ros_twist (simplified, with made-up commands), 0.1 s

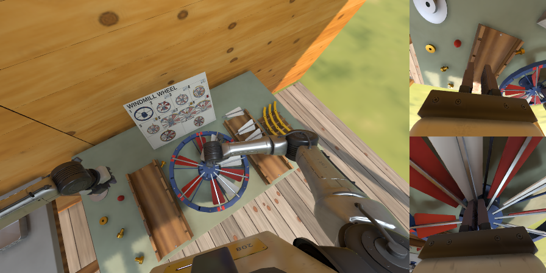R 355 -86 84, 4 -2 -100, -49 -87 0, 6. L 352 353 195, 0 -1 -100, 39 -92 1, 18. Base. Head -15 69. Camera 214 -14 801, 35 -9 -93, -26 -97 0

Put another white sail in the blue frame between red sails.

right_twist: {linear: {x: 0.002, y: 0.005, z: 0.005}, angular: {x: 0.02, y: 0.08, z: 0.00}}
right_gripper: {position: 0.000}
left_twist: {linear: {x: 0.000, y: 0.000, z: 0.000}, angular: {x: 0.00, y: 0.00, z: 0.00}}
left_gripper: {position: 0.018}
cmd_vel: {linear: {x: 0.000, y: 0.000}, angular: {z: 0.00}}
head: {pan: 0.00, tilt: 0.00}
